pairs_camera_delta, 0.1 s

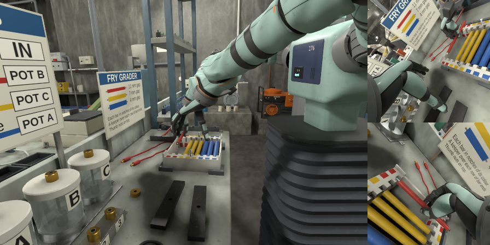R -6 48 810, 20 95 23, -96 14 25, 8, tips 14 30 104, 18 50 106, 4 51 105. L 21 36 574, 4 96 26, 85 11 -52, 81, tips 13 10 103, 18 -89 104, 3 -90 105. Base. Camera 1229, -4 -96 -26

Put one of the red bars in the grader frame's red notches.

R: position x=-4 y=+19 z=-4 rotation rx=-0.5 ry=+0.0 rz=+0.1 grip=-8 thumb thumb_x=+1 thumb_y=+6 thumb_z=-2 index index_x=+0 index_y=-5 index_z=-2 middle middle_x=+0 middle_y=-1 middle_z=-1 | L: position x=+0 y=+0 z=+0 | base forward=+0 left=+0 turn_left=+0.0
